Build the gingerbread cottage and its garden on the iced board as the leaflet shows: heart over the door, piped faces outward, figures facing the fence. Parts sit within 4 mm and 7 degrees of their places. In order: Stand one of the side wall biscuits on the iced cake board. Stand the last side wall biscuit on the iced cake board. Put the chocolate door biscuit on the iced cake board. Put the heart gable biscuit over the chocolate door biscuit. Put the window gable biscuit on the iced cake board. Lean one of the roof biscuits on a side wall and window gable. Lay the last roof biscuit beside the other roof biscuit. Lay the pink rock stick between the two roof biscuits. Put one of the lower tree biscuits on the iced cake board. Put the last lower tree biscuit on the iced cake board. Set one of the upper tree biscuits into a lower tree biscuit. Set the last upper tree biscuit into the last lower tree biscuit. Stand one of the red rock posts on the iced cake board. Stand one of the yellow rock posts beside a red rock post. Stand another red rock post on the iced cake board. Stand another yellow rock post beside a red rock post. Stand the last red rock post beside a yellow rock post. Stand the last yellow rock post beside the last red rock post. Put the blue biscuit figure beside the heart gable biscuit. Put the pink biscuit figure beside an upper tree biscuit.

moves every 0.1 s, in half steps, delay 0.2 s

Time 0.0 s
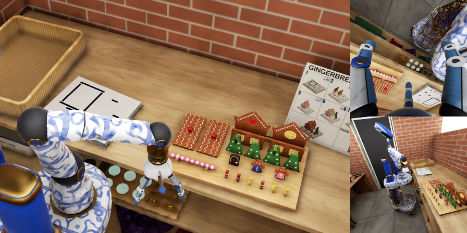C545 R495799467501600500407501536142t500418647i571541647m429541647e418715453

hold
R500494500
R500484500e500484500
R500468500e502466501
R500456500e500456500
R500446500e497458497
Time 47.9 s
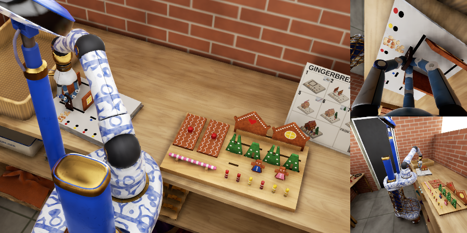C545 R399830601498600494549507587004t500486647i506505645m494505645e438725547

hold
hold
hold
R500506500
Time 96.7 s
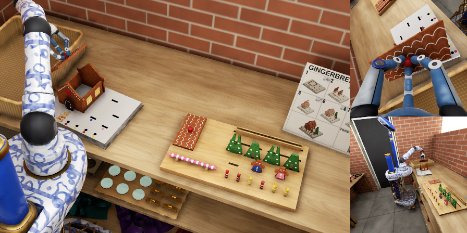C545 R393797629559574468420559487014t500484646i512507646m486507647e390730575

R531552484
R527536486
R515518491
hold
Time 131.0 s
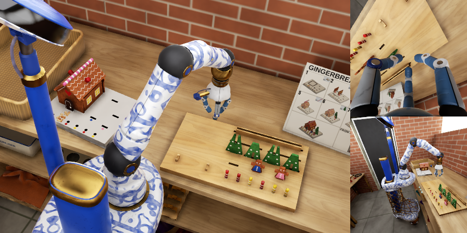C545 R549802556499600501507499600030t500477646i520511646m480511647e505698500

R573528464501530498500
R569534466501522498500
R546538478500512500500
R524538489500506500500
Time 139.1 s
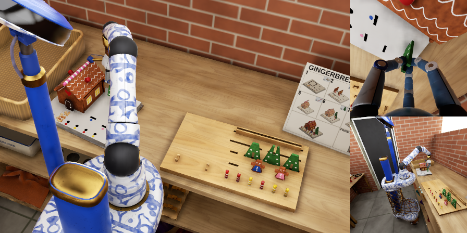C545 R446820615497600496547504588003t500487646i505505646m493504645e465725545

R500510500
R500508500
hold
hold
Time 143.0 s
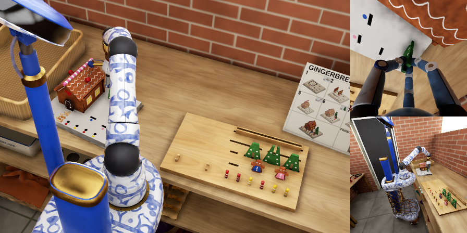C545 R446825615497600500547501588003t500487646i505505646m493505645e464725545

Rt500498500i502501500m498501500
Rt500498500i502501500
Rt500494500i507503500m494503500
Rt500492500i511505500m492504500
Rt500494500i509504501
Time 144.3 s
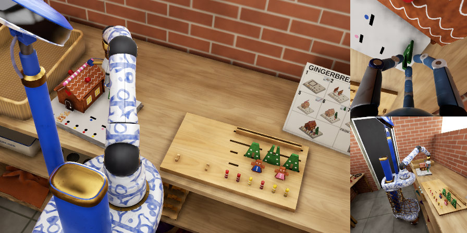C545 R446822615497600500547501588025t500479647i518510646m483510646e465723544

R549450475500498500500
R576462461i502501500
R592474454
R594484450500498500500
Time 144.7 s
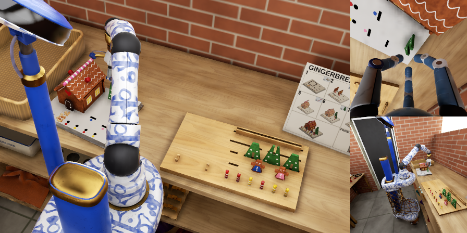C545 R451811612498600501546501589028t500478647i519511646m481511646e469716539

R596490452
R596492452498498499500
R597496450498498499500
R597498450498496499500
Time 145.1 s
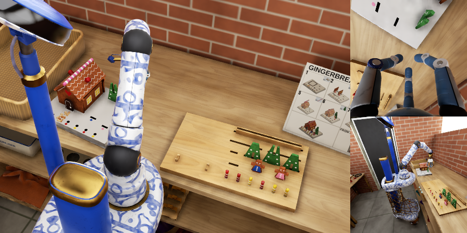C545 R472807602497600502545500589030t500477647i520511646m480512646e478706529

R599498451
R597498453498498499500
R596498452498498499500
R596498452498498499500
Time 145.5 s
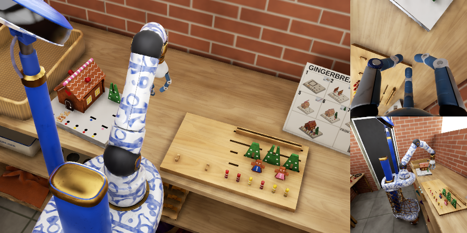C545 R493807591498600501543500590030t500477647i520511646m480512646e486702521

R596498452500498500500
R596498452500498500500
R596498452498496499500
R597498450
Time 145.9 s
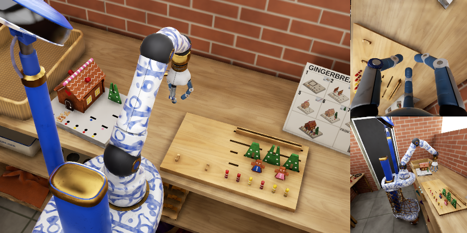C545 R514806580498600501541500591030t500477647i520511646m480512646e494699514

R596500452
R596500452501498498500e543508476
R599498451
R599498451500498500500
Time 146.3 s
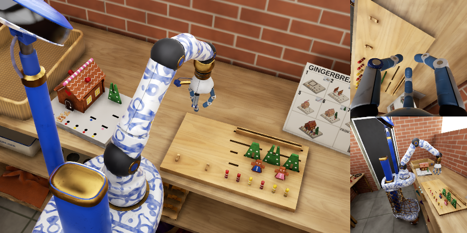C545 R535806569498600501540500592030t500477647i520511646m480512646e501700509

R595498453500496500500
R596500452
R596498452500498497500
R599498451500498497500
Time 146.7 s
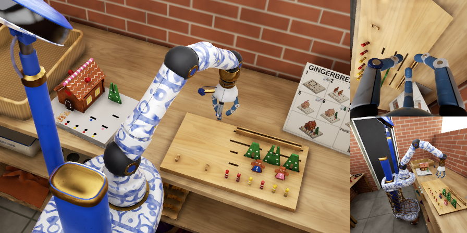C545 R556806558498600501537500593030t500477647i520511646m480512646e511703504

R599502451501498498500
R596504452501498498500
R596508452
R595512453500498497500
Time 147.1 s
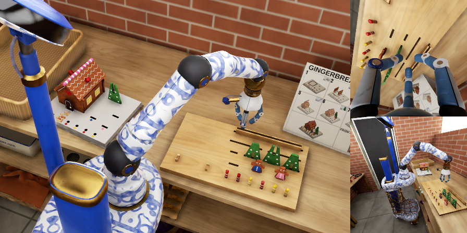C545 R578806547499600501536499593030t500477647i520511646m480512646e520709501

R587520457
R574528462
R549534475501500498500
R524534489
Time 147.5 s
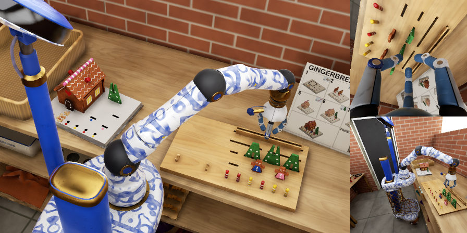C545 R598808537499600501535499594030t500477647i520511646m480512646e531719498

R508522496
hold
hold
hold
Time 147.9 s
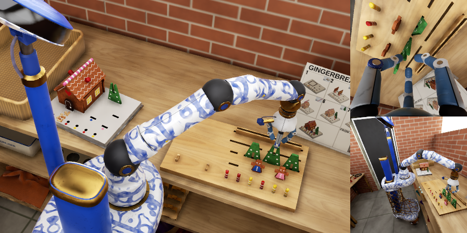C545 R605815533499600501534499594030t500477647i520511646m480512646e536726498

hold
R500510500
R498520499498500499500
R498526499
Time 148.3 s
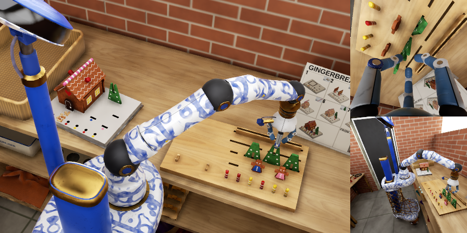C545 R605815533500600501534499594030t500477647i520511646m480512646e536725498

R498526499
R501528498
R501528498
R500522500
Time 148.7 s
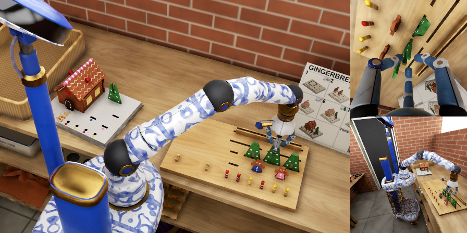C545 R605820533500600501534499594030t500477647i520511646m480512646e537727498

R500514500
hold
hold
Rt500503500i498499500m502499500
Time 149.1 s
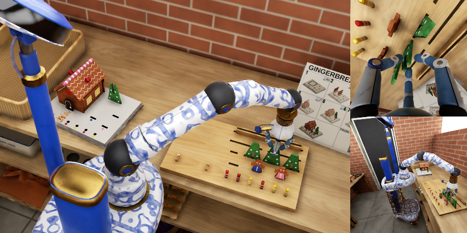C545 R605825533500600501534499594030t500477647i520511646m480512646e538729499

Rt500505500i496498500m504498500
Rt500505500
Rt500505500i496498500m504498500
Rt500505500i496498500m504497500
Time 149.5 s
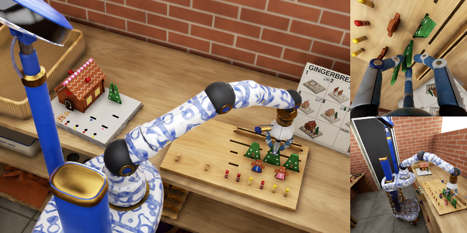C545 R605825533500600501534499594025t500481647i518510646m482511647e538729499

Rt500505500i496498500m504497500
Rt500505500i496498500m504497500
Rt500505500i496498500m504498500
Rt500500499i496497500m501500500
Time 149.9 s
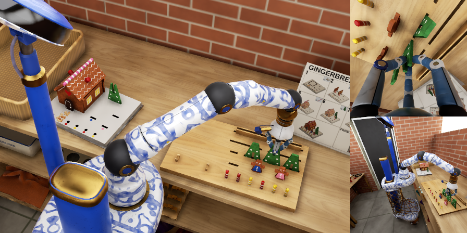C545 R605825533500600501534499594015t500486647i514508647m486508647e538729499

Ri495497500
Rt500503499i499498499m502498499
Rt500508498i496497497m507495497
Rt500513495i491494494m512493494
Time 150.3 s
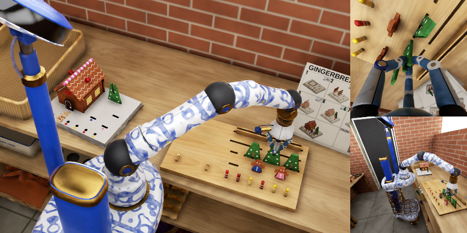C545 R605825533500600501534499594011t500486647i510507647m487508647e538729499

Rt500513493i488492492m513491492
Ri489491493m510491493
R500492500t500512494
R500484500i493491495m507491495
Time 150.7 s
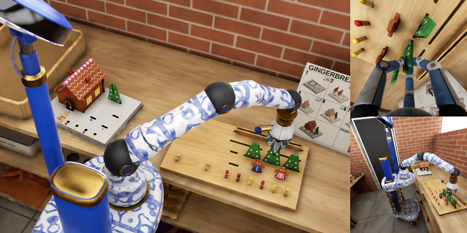C545 R605825533500600501534499594004t500490646i507507645m493507645e538729499

R500476500
R500468500i491492493m509492493
R500456500
R500444500
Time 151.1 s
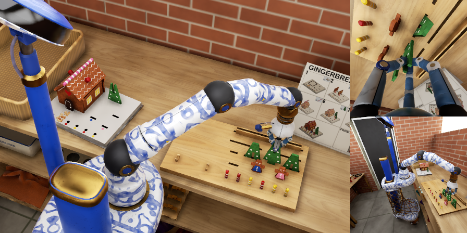C545 R605821533501600501534499594004t500489647i507506645m493506645e538728499

R500424500
R496412502
R478406508
R456410516
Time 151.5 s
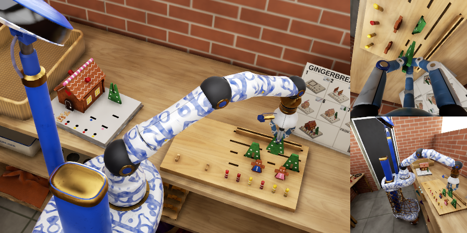C545 R605807533501600501534499594003t500489647i506506644m494506644e535723498

R431434524
R414458533497502500500
R404478536
R399490536499502502500i492492495m508492495
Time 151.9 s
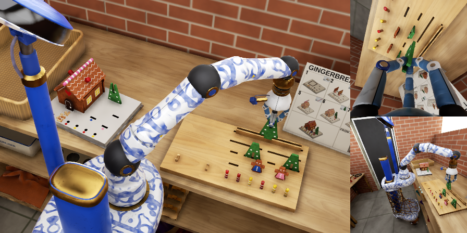C545 R594791537501600501535499594003t500489647i506506644m494506644e526712497

R397500538499504502500e450462498
R400508537e454470499
R400512537497502503500
R399514536497504503500
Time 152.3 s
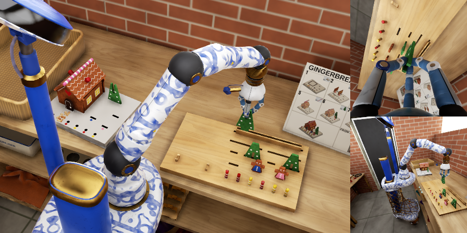C545 R572789545502600500537500593003t500489647i506506645m494506645e513701497

R399514536
R399514536499502502500
R400514537499502502500
R400514537499504502500
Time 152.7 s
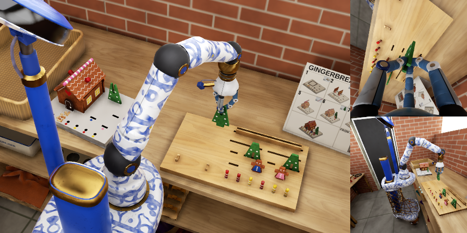C545 R550793554501600499539501592003t500489647i506506645m494506645e503696498

R401514536
R401514536500502503500
R400514537500504503500
R400514537499504502500
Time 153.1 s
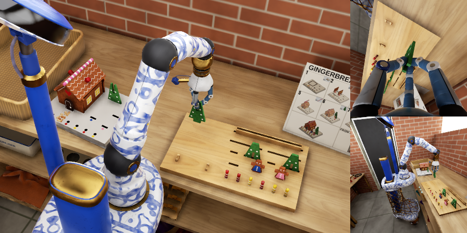C545 R528796562500600498541502591003t500489647i506506645m494506645e495693501

R400514537
R400514535499502502500
R401514536
R403514537500504500500
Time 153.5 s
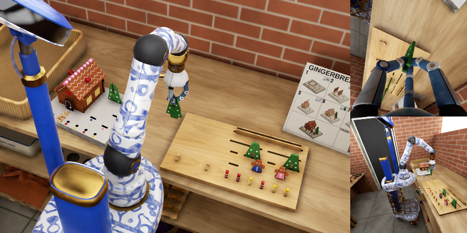C545 R506799570500600497543503590003t500489647i506506645m494506645e489693505

R401514536
R399514536500502503500
R402516539500502503500
R403520537499504502500
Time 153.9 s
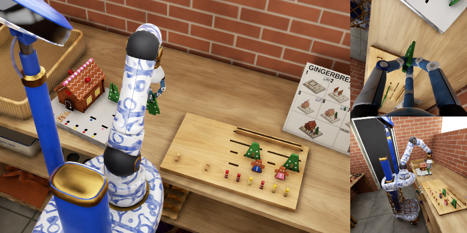C545 R484802578500600497545503589003t500489647i506506645m494506645e483695511

R403522537
R404526536502502501500e473528545
R414534530
R430538526
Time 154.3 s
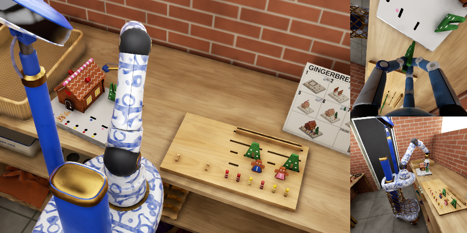C545 R463807587499600496547504588003t500489647i506506645m494506645e476700521

R453540516
R475536508
R493520502
hold
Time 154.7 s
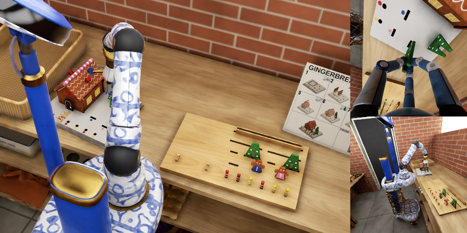C545 R450816592499600496548504588003t500489647i506506645m494506645e471706530

hold
hold
R497502500496504502500
R496504499495506503500
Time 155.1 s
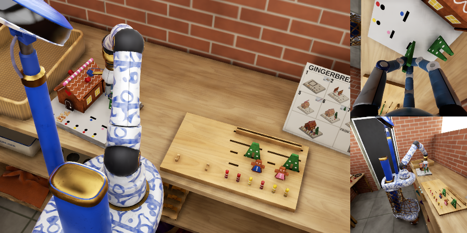C545 R449817592498600496548504588003t500489647i506506645m494506645e471707531

R497510500t500513493m507491495
R500514500
R500514500
R500512500t500512494i491492494m509492494
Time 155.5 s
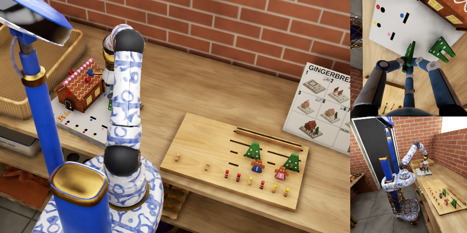C545 R448819592497600494550507586003t500489647i506506645m494506645e471709532

R501510498
R501510498
hold
hold
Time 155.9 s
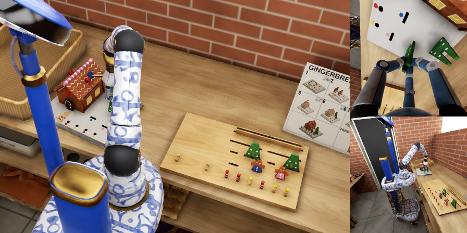C545 R449822592497600494550507586003t500489647i506506645m494506645e471710534

hold
R500504500
R500510500
R500514500
R500512500t500509495i493494495m507494495
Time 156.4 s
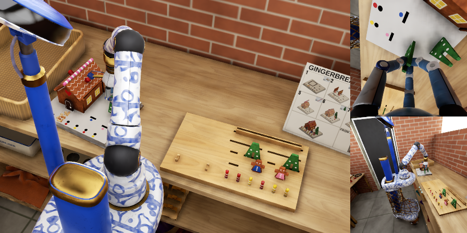C545 R449823592497600494550507586003t500489647i506506645m494506645e471710534

Rt500503499i498498499m502498499
Rt500499500i501500500m499500500
R498500499t500499500i501501500m499501500
Rt500499500i502501500m498501500
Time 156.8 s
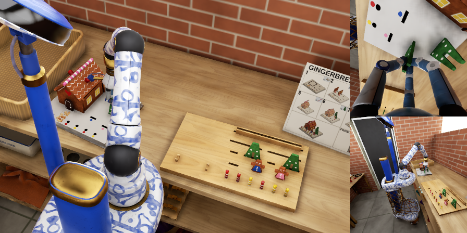C545 R449825592497600494550507586004t500488647i506506645m494506645e471712535

R500500500t500498500i502501500m498501500
Rt500494499i506503500m494502500
Rt500491499i509503501m491503501
Rt500494499
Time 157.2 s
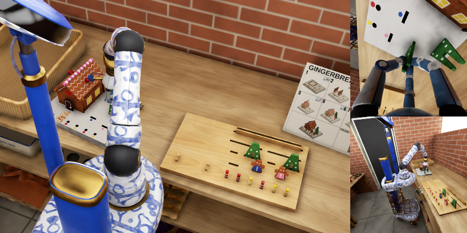C545 R448825592497600494550507586008t500486648i508508645m492508645e471712535

Rt500498500
hold
R501490498
R501482498i501500500
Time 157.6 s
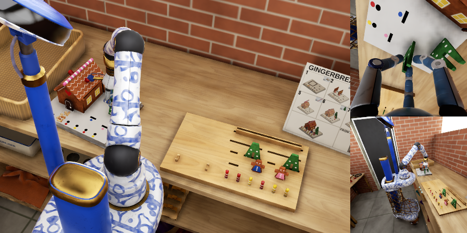C545 R448825592497600494550507586024t500479646i516510646m484510646e471712535

R500472500m499500500
R502464501
R507454498498502499500
R519448492t500501500
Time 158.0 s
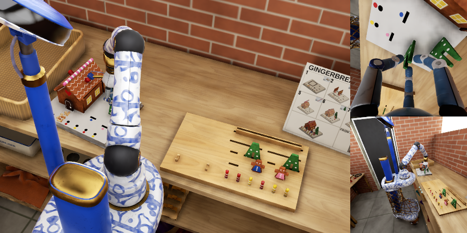C545 R449821592497600494550507587025t500480647i517511646m483511646e471710533

R549456481501508498500i500499500m500499500
R579470469504514498500
R594484463507524495500
R596494462508530493500
